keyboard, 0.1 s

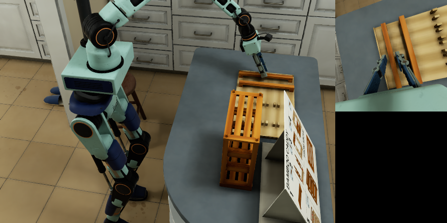R 391 1074 1459, 41 91 -9, -22 0 -98, 32. Base. Camera 1130, -2 67 74, 100 4 0

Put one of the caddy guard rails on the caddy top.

> d2 f5
